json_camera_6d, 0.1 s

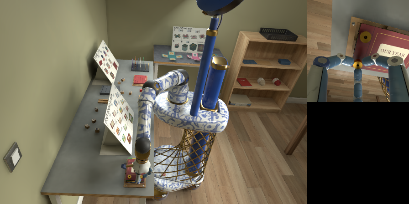R -68 405 1168, -7 80 59, 29 -55 78, 21, tips 0 -18 133, 16 9 132, -16 9 132. Base. Camera 1060, 7 -81 -59
{"arm": {"position": [-0.068, 0.405, 1.168], "rotation": [-0.954, -0.230, 0.191, 0.289, -0.553, 0.781], "gripper": 0.021, "thumb": [0.000, -0.018, 0.133], "index": [0.016, 0.009, 0.132], "middle": [-0.016, 0.009, 0.132]}, "base": [0.000, 0.000, 0.000]}

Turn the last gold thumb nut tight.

{"arm": {"position": [-0.069, 0.406, 1.170], "rotation": [-0.952, -0.234, 0.198, 0.298, -0.551, 0.779], "gripper": 0.013, "thumb": [0.000, -0.014, 0.133], "index": [0.012, 0.007, 0.132], "middle": [-0.012, 0.006, 0.132]}, "base": [0.000, 0.000, 0.000]}
